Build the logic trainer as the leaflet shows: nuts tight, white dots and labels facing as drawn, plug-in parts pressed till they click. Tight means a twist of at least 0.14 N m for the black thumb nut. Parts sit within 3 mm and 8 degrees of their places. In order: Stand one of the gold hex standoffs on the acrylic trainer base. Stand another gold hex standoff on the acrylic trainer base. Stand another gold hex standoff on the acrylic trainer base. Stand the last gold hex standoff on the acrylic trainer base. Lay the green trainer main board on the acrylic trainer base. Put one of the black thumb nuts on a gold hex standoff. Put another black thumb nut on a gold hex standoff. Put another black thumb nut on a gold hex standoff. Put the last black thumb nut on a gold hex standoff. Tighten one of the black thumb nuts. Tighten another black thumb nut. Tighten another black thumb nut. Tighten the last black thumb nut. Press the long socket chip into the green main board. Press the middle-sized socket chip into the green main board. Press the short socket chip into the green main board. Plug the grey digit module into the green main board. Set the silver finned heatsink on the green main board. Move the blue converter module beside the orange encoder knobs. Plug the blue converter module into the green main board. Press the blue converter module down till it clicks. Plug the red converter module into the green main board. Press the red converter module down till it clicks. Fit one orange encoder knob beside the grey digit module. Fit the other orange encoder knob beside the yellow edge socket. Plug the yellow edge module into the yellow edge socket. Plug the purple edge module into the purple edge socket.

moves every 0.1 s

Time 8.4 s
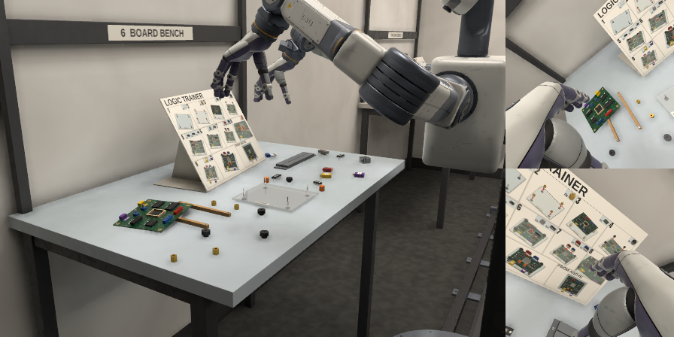C515 R514544629500600500416500554096t515488623i521606624m504606625r487607622l472604602e602520661 L495526513500600500584500446096t515512623i521394624m504394625r487393622l472396602e556515438

hold
Rm500498500
Ri498500500m500481499r500489501l500498501
Ri496500500m500456485r500458494l502476507
Ri495500500m502445462r502437467l506446496
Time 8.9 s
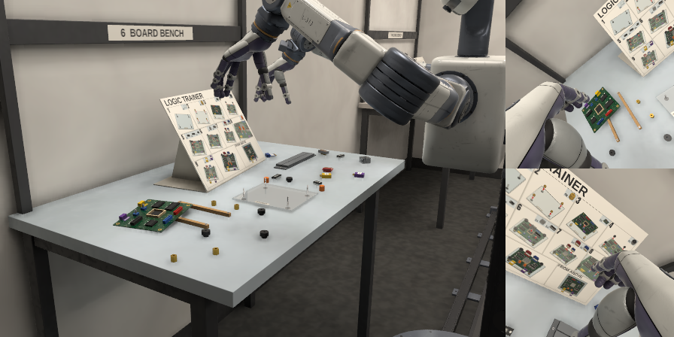C515 R514544629500600500416500554085t515488623i518605624m504572617r487576620l473588608e602520661 L495526513500600500584500446096t515512623i521394624m504394625r487393622l472396602e556515438

Rm502460457r503450448l507439468
Ri498500500m502483469l505462455
Rl501489465
Rm500499494l500500486
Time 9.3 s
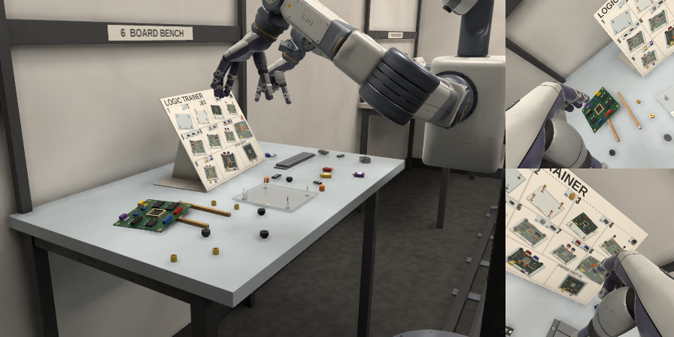C515 R514544629500600500416500554071t515488623i515605624m506544578r490539571l478538564e602520661 L495526513500600500584500446096t515512623i521394624m504394625r487393622l472396602e556515438

Rm500500496r500501495l501500495
Rl501501497 B500501504
Rr500500498l501500498 B500504514
Rr500500499l500501499 B500508527
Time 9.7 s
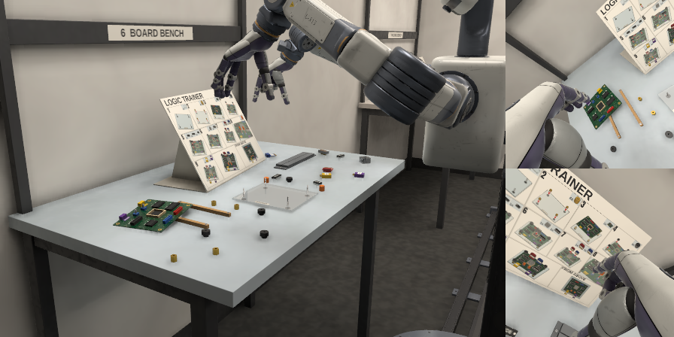C515 R512544626500600500415500552072t515488623i515605624m506544575r490540567l479538560e599520659 L495526508500600500585500448096t515512623i521394624m504394625r487393622l472396602e558515436

B500512541
B501515553
B502518562
B502521569
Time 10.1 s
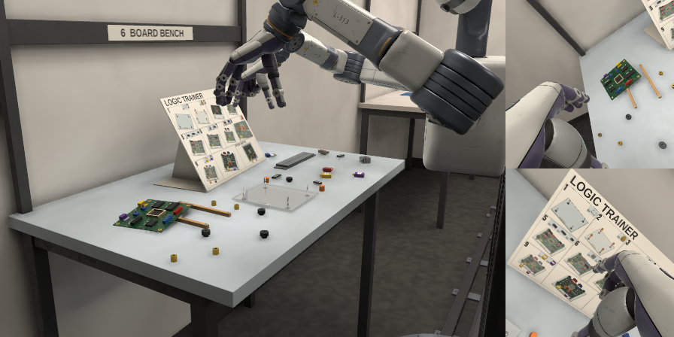C515 R497544596500600500407500537072t515488623i515606624m506544575r490540566l479539560e580520646 L499526478500600500593500463096t515512623i521394624m504394625r487393622l472396602e571515419

B503522575
B505522576
B506521575
B507520571
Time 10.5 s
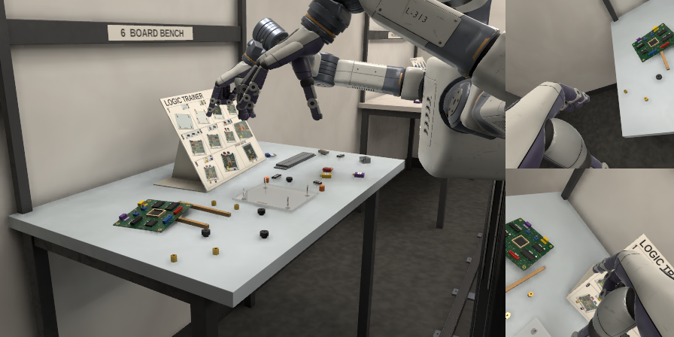C515 R482544553500600500401500516072t515488623i515606624m506544575r490540566l479539560e553520621 L512526439500600501599500484096t515512623i521394624m504394625r487393622l472396602e595515398

B507518565
B507515557
B507511546
B505508534
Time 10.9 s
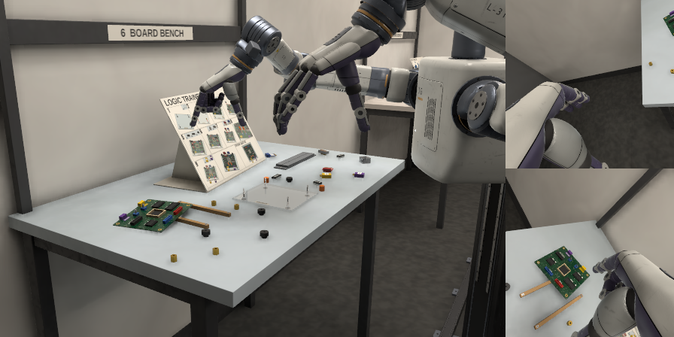C515 R477544523500600500400500500072t515488623i515606624m506544575r490540566l479539560e534520599 L524526414500600501600500500096t515512623i521394624m504394625r487393622l472396602e615515386

B501503520
hold
hold
hold
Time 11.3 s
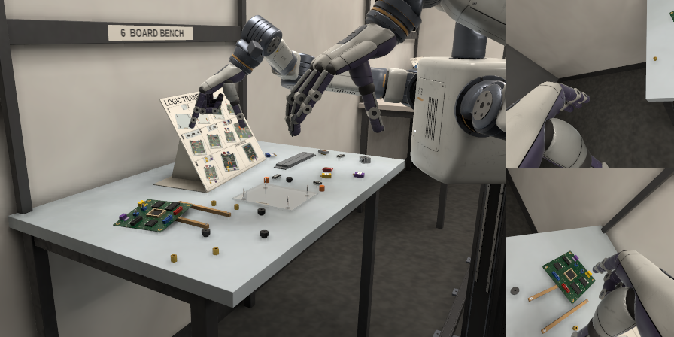C515 R478544520500600500400500498072t515488623i515606624m506544575r490540566l479539560e532520594 L527525412500600500600500502096t515512623i521394624m504394625r487393622l472396602e620515385

hold
hold
hold
hold
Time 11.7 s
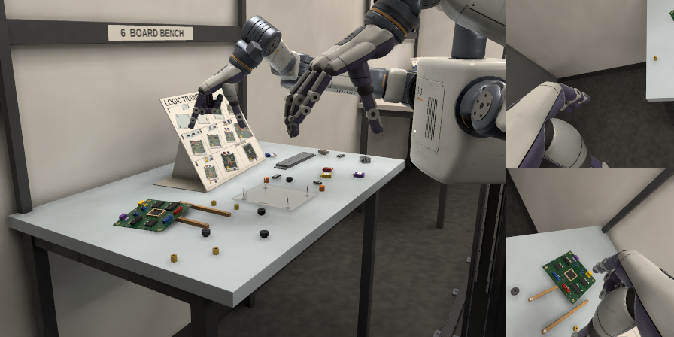C515 R477544519500600500400500497072t515488623i515606624m506544575r490540566l479539560e532520594 L527526412500600500600500502096t515512623i521394624m504394625r487393622l472396602e619515385

hold
hold
hold
hold
L500501500
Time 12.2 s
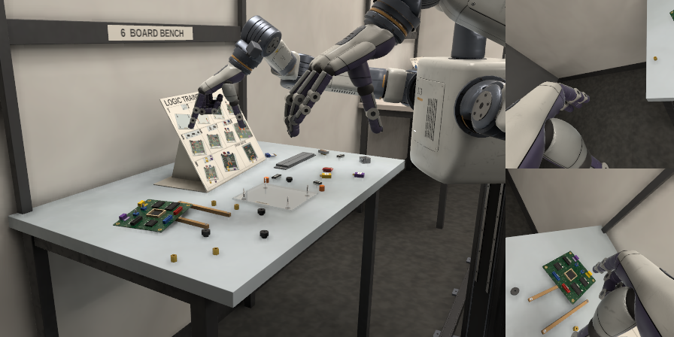C515 R477544519500600500400500497072t515488623i515606624m506544575r490540566l479539560e532520594 L527526412500600500600500502096t515512623i521394624m504394625r487393622l472396602e619515385

L500504500500499500500
L500510500501498499500e500506499
L499516500501497499500e499508499
L498521501501497498500e499512498
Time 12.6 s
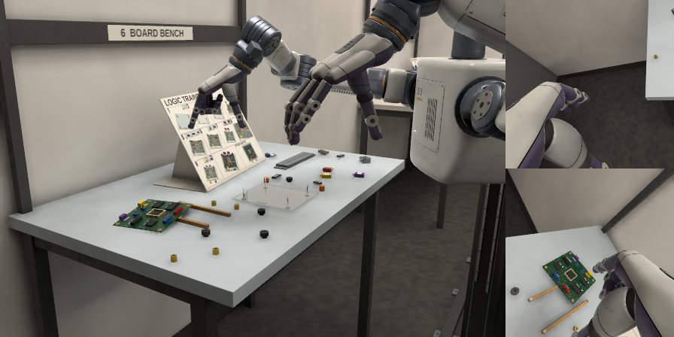C515 R477544519500600500400500497072t515488623i515606624m506544575r490540566l479539560e532520594 L527529412501600501600499505096t515512623i521394624m504394625r487393622l472396602e619517385

L498526503501496498500e496516498
L497531507502496498500e497520497
L495533511502497499500e493521497
L493533516501498499500e489522499
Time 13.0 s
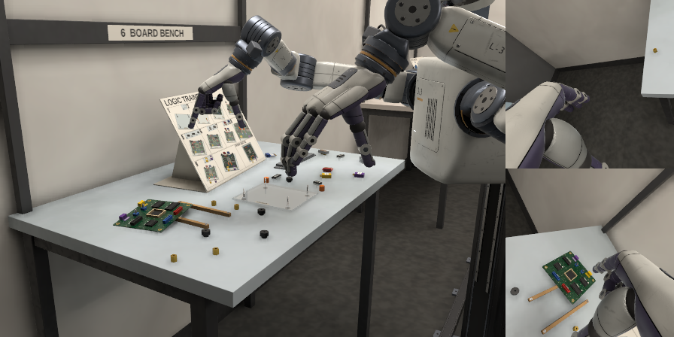C515 R477544519500600500400500497072t515488623i515606624m506544575r490540566l479539560e532520594 L525541415503600503599497510096t515512623i521394624m504394625r487393622l472396602e618525384

L493533522e486523500
Re501500500 L492532527e483521501
L492528531500501500500e480518501
L492524534500502501500e478515503
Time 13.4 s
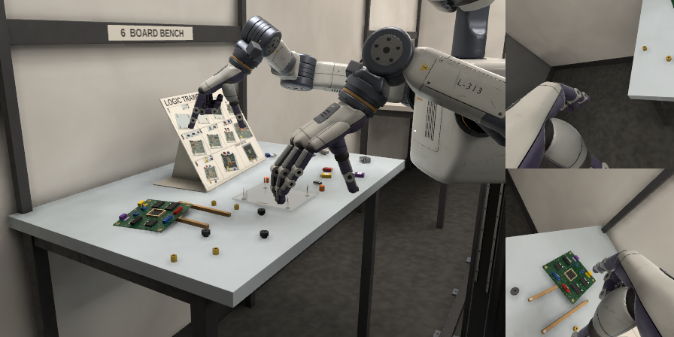C515 R477544519500600500400500497072t515488623i515606624m506544575r490540566l479539560e532520594 L522554425503600504599496510096t515512623i521394624m504394625r487393622l472396602e611534384

L493522534499503501500e479511503
L494518533499504501500e480508503
L496514531499504502500e480506505
L497511526499503502500e482504505
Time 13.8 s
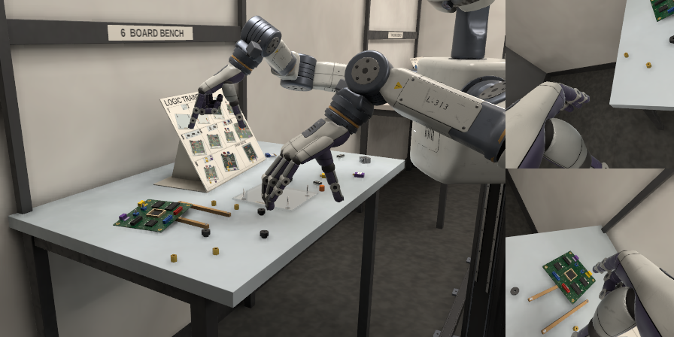C515 R477544519500600500400500497072t515488623i515606624m506544575r490540566l479539560e532520594 L519561438502600502600498506096t515512623i521394624m504394625r487393622l472396602e602538385

L498508521498503502500e487501503
L499505515e489501503
L500503509e495500501
L500502504
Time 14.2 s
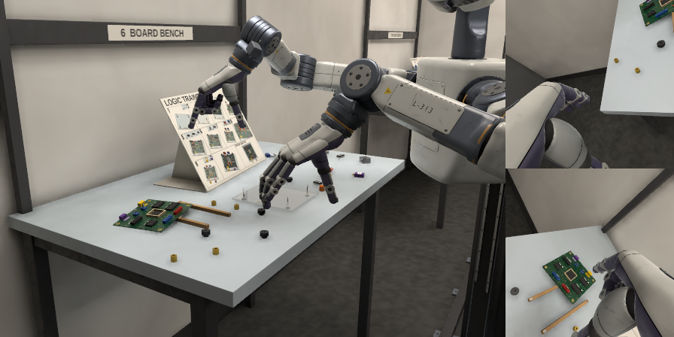C515 R477544519500600500400500497072t515488623i515606624m506544575r490540566l479539560e532520594 L518564445500600500600500503096t515512623i521394624m504394625r487393622l472396602e598538386

hold
hold
hold
R500509506t500504501i500496501
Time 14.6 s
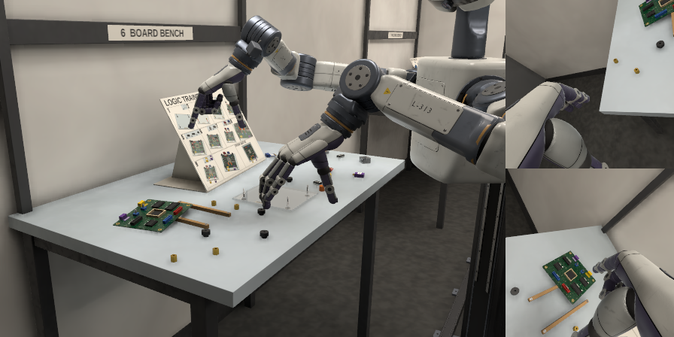C515 R477544519500600500400500497071t515488623i515605624m506544575r490540566l479539560e532520594 L518564445500600500600500503096t515512623i521394624m504394625r487393622l472396602e598538387

R499520512500499500500t500512501i500489501
R499533520500498500500t500512501i500487501
R498541525500496500500t500513500i500487500
R498547528500495500500t500512500i500487500
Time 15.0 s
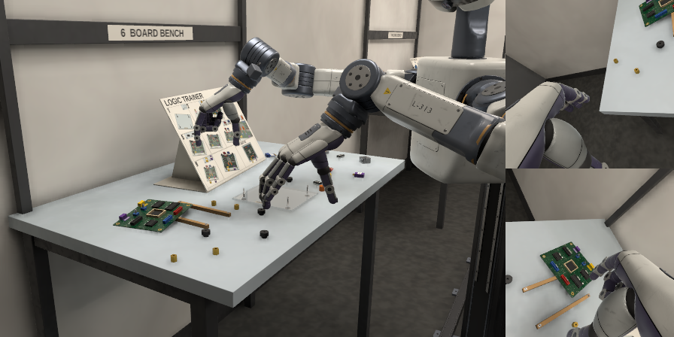C515 R477558528500600500400500494048t515503624i515589625m506544575r490540566l479539560e533527603 L518564445500600500600500503096t515512623i521394624m504394625r487393622l472396602e598538387

R498549529500495500500t500513500i500487500
R498549529500495500500t500513500i500487500
R499549529500495500500t500511500i500488500
R499547528500495500500t500509500i500488500
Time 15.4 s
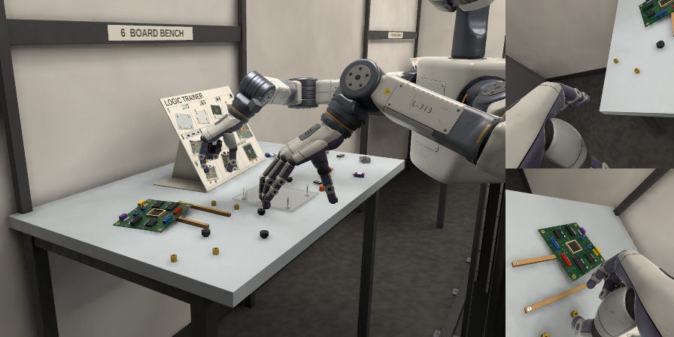C515 R476578540500600500401500487025t515518624i516573625m506544575r490540566l479539560e538538616 L518564445500600500600500503096t515512623i521394624m504394625r487393622l472396602e598538387

R499544526500495500500t500509500i500496500e515525523
R499536521t500508500i500496500
R499527515499498500500t500502499i500495499m500500499l500500499
R499514508t501511497i502484496m500500497r500500497l500500498
